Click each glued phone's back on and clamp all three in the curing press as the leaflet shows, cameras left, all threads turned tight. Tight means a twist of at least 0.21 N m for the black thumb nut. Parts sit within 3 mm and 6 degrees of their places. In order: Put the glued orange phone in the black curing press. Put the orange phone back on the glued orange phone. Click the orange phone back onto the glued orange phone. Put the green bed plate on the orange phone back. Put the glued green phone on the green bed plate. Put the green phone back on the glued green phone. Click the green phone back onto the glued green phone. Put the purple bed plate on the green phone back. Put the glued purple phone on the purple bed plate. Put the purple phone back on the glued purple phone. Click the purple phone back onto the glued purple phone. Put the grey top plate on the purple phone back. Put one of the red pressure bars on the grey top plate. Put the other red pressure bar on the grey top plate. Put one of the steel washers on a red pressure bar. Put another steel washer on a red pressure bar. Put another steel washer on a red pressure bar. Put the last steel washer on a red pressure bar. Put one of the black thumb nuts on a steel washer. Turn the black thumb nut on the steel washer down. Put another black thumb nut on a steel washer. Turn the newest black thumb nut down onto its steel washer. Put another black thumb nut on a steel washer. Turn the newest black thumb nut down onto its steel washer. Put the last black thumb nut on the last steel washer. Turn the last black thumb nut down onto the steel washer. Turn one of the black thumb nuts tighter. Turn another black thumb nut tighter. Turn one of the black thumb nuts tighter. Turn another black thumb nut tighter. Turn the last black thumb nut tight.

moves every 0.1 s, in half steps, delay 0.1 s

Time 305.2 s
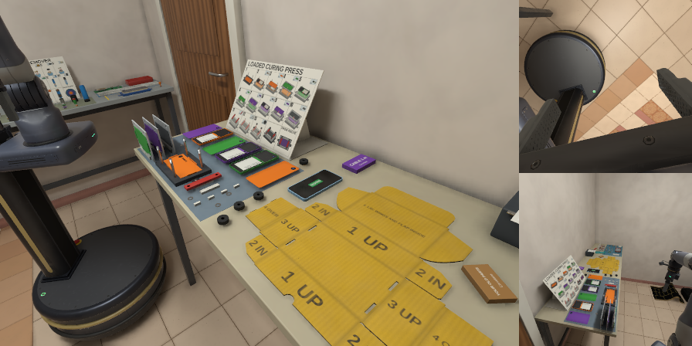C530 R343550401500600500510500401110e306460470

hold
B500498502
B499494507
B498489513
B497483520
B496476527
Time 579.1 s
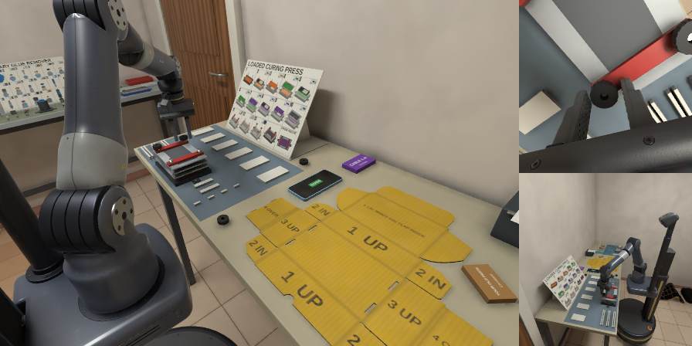C530 R431592467501600500404501472036e428497391

R501500498502474501500
R501500498502428501500
R500498497500396500500
R500498497501388498500
R501498498500384500500
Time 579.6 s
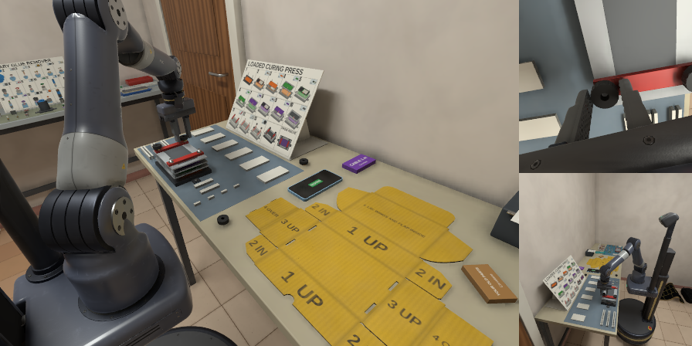C530 R431592467500600500426500433032e428497391

R501498498500382500500
R501498498500384500500
R500500497500384500500
R500500497500386500500
R501498498500384500500
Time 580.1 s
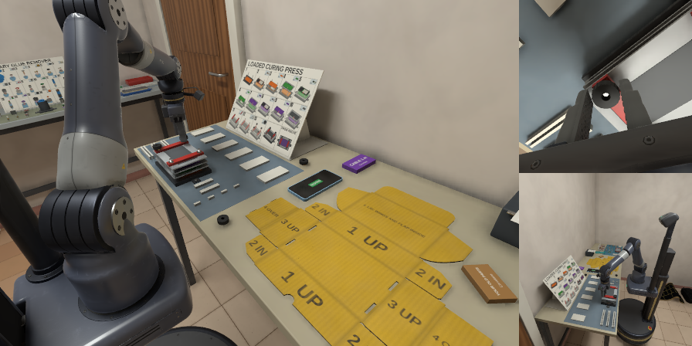C530 R431592467500600500535500406032e428497391

R501498498500382500500
R501498498500384500500
R500500497500384500500
R500498497500384500500
R501498498500384500500
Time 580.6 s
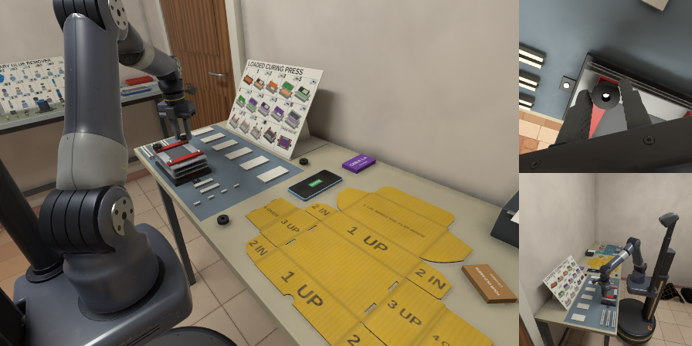C530 R431592467500600500599500488032e428497391

R500498500500384500500
R501500498500384500500
R500500497500384500500
R500498497500384500500
R500498497500386500500
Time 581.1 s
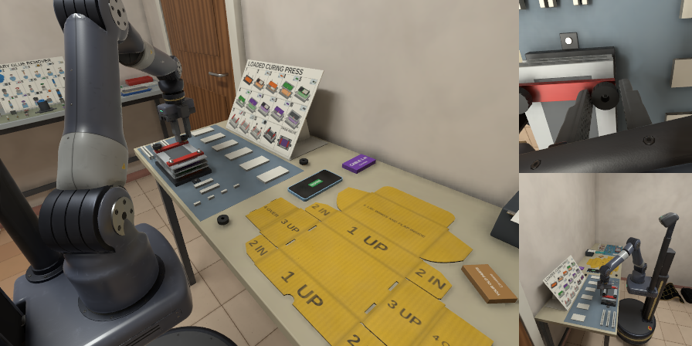C530 R431592467500600500565500576032e428497391

R501498498500384500500
R501498498500384500500
R498498499500386500500
R498500499500386500500
R500500497502382501500
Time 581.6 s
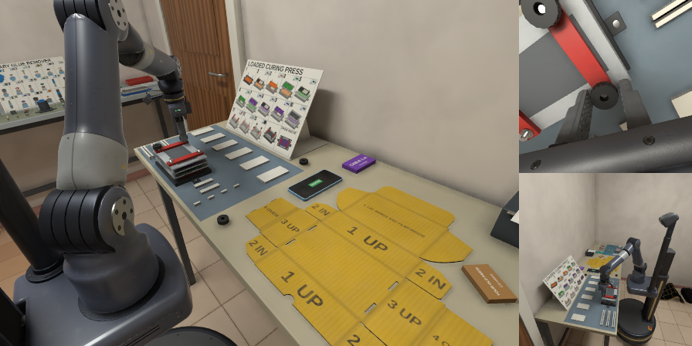C530 R431592467501600500454501589032e428497391

R501498498502384501500
R501498498501412498493
R500498497501456498500
R500498497
R498498499500500500493
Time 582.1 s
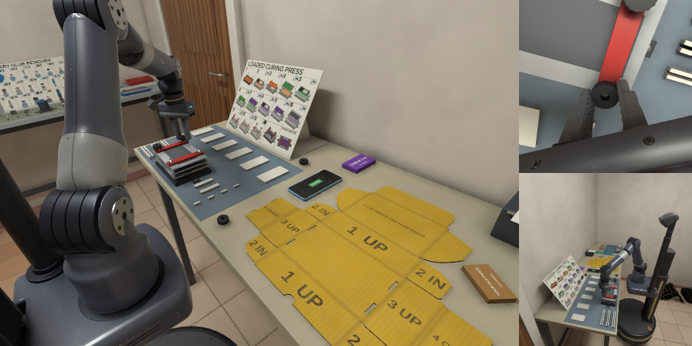C530 R432592467501600500406501534027e428497391

hold
hold
R498498499500526500500
R498498499502572501500
R498498499502606501500
R498498499502618501500
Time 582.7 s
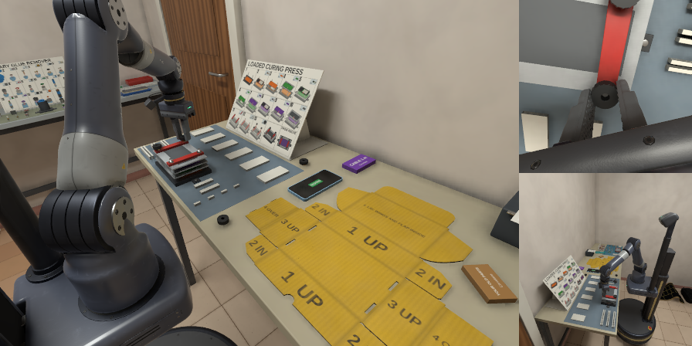C530 R432592467501600500416501555027e428497391

R498498499502620501500
R498498499502618501500
R497498500502618501500
R497498500502618501500
R497498500502618501500
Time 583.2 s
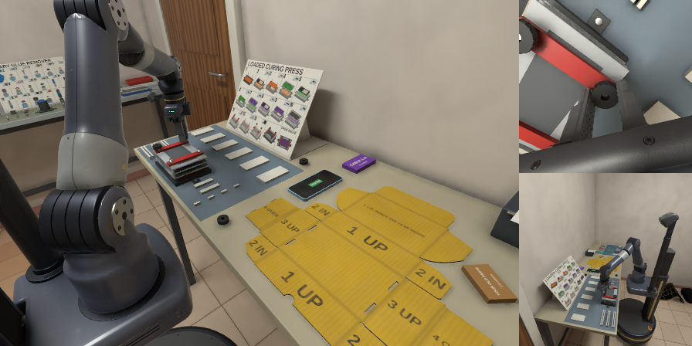C530 R432592467501600500509500600027e428497391

R497498500502618501500
R497498500503618500500
R499498502503618500500
R499498502502618501500
R500498500502618501500
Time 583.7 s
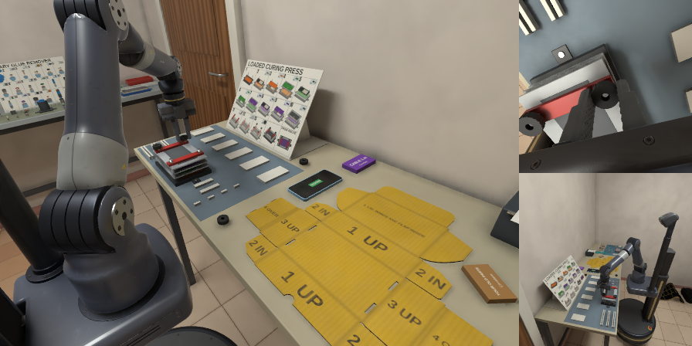C530 R432592467500600500588500548027e428497391

R500498500501618498500
R500498500501620498500
R500498500501620498500
R500498500501620498500
R500498500501618498500
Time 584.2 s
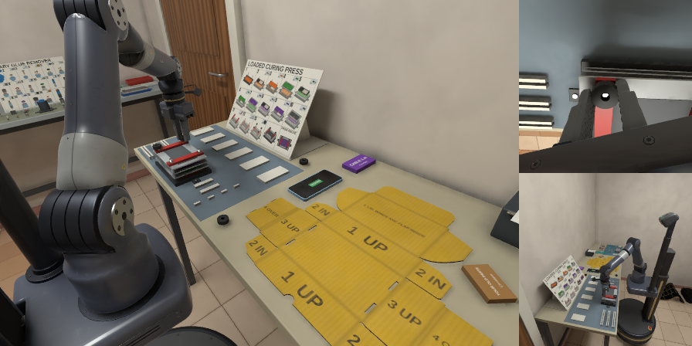C530 R431592467500600500576500435027e428497391

R500498500500618500500
R500498500502616501500
R500498500500616500500
R500498500500618500500
R498498499501616498500
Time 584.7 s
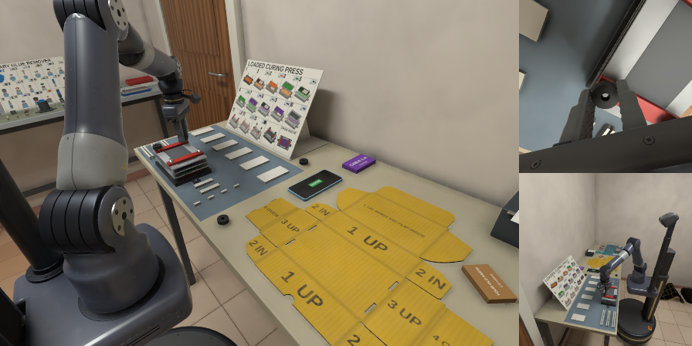C530 R431592467500600500478500402027e428497391

R498498499501616498500
R498498499502618501500
R498498499502590501500
R498498499500544500500
hold
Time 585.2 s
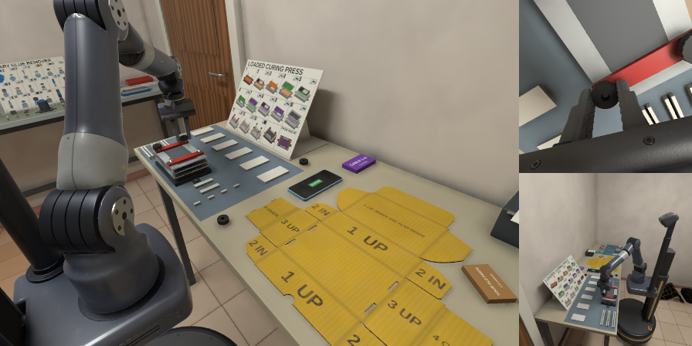C530 R431592467500600500405500468027e428497391

hold
R498498499500500500510
hold
hold
hold
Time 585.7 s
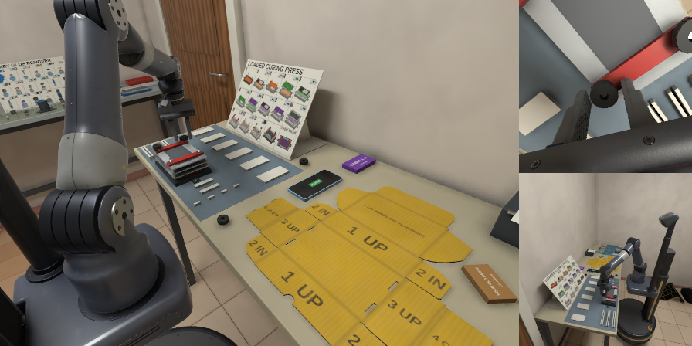C530 R431592467500600500404500473037e428497391

R502492494501494498500
R507458485501470498500
R513426472502444501500
R527432447500430500500
R538462424500428500503
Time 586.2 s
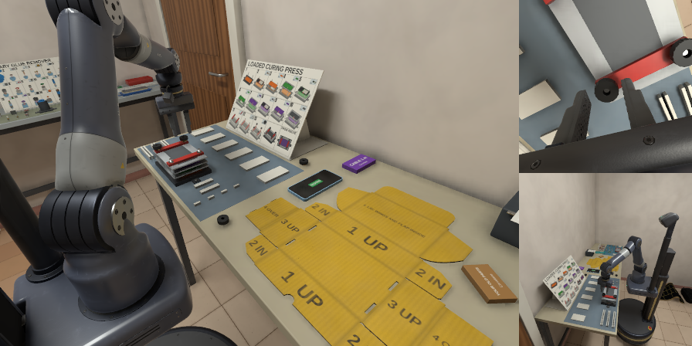C530 R432584464501600501412501452037e428493386

R544492414500434500500
R547510407500440500500
R546520408498444499500
R547522407498444499500
R546522408500446500500
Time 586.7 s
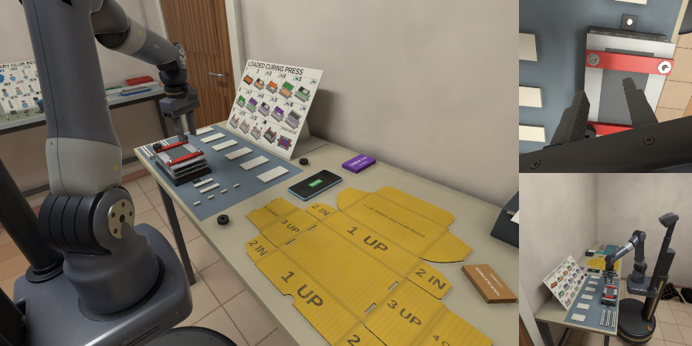C530 R444582441501600501455501411040e431485367

R546522408500446500500
R547522407498444499500
R546522408498446499500
R547522407498446499500
R546522408498446499500
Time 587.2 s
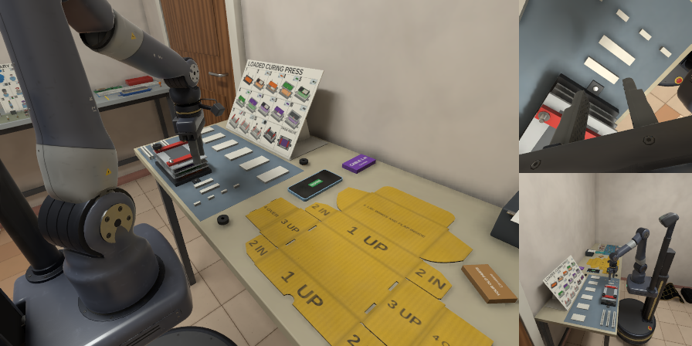C530 R456589416500600501504501400040e432481352

R545522410498446499500
R546522411500446500500
R546522411498446499500
R546524411498446499500
R543532421498452499500
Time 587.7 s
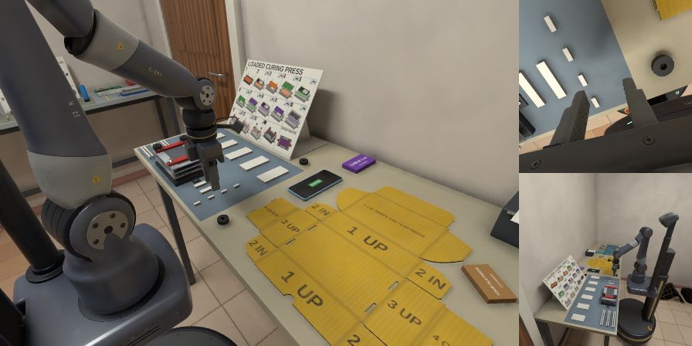C530 R468595392500600501553501415040e430480342

R537536432498458499500
R522524458498476499500
R509508486498492499500
hold
hold
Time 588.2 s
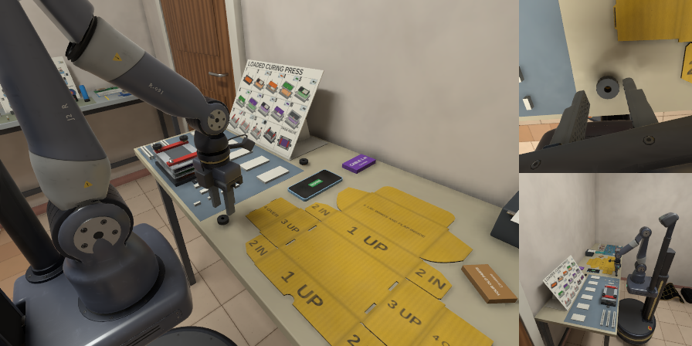C530 R475602377500600500575500434040e432480342

R501498498
hold
R498508496500500500496
R491524489
R489532488
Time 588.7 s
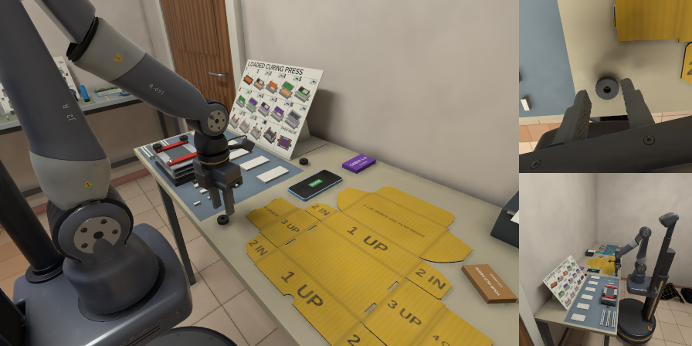C530 R475602377500600500575500434036e432480343

R495530493
R500526497
R501526498
R500520500
hold
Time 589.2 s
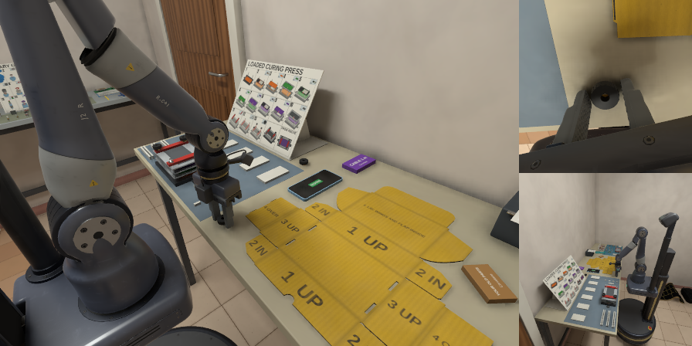C530 R473611376500600500575500434036e438481347

hold
hold
R500504500500500500493
hold
hold
R501504498500500500493
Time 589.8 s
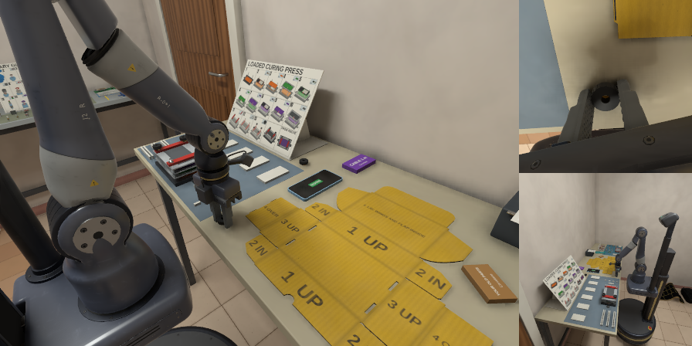C530 R473611376500600500575500434028e439481348

hold
hold
hold
R498504499500500500493
R498504499500500500504
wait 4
R496474507500464500500
R492448519500430500500
R485444537500416500500
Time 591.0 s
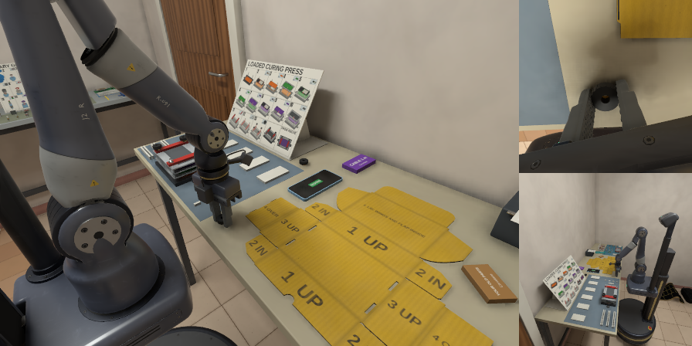C530 R473610376500600500577500436026e437481346

R479456550500416500500
R474468565500418500500
R471474572502416501500
R468480575500416503500
R468480575500416500500
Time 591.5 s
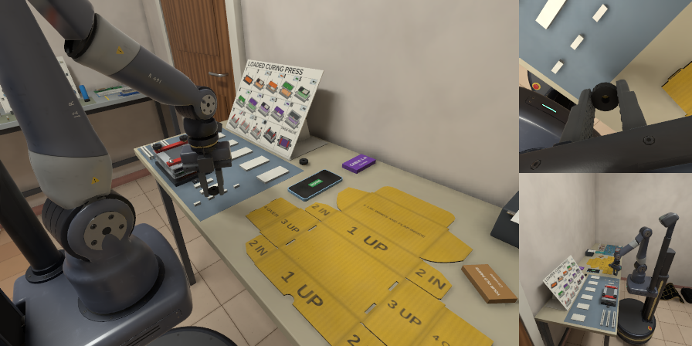C530 R467598391501600500598499517026e431480344

R468478575500416500500
R469478574502418501500
R468478575502416501500
R467478577502414501500
R468478575500416500500
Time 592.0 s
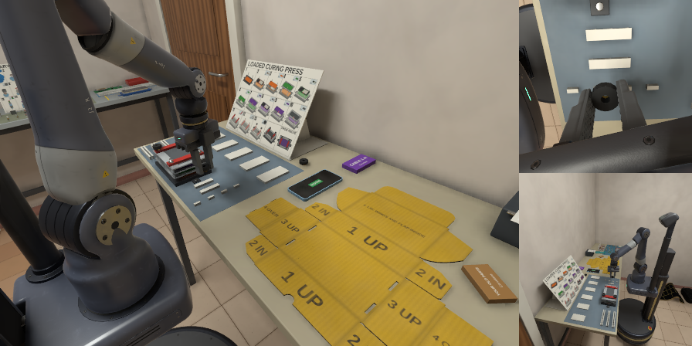C530 R459592412501600500557500582026e432481352

R468478575500416500500
R468478575502416501500
R469480574502418501500
R470496569500420500500
R474512562500430500500
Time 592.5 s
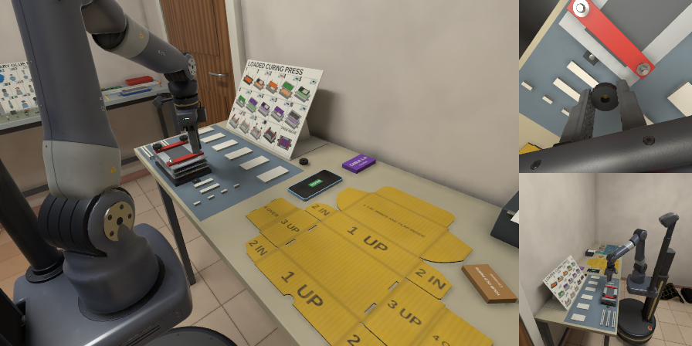C530 R450586433501600500482500598026e433483363

R485512537502458501500
R495502512502484501500
R500498497
hold
hold
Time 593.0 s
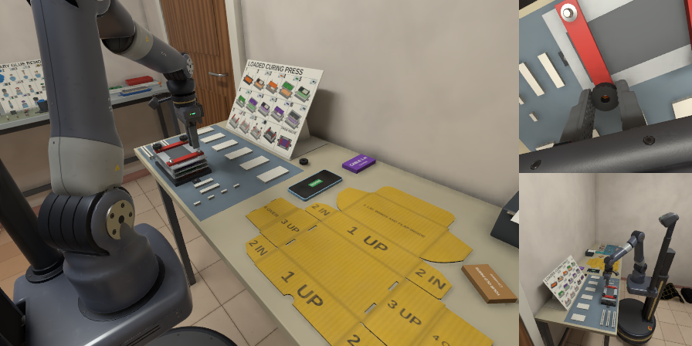C530 R447588442501600500449500586026e433486371

hold
R503498497
R504498495
hold
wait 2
R509506502500490500500
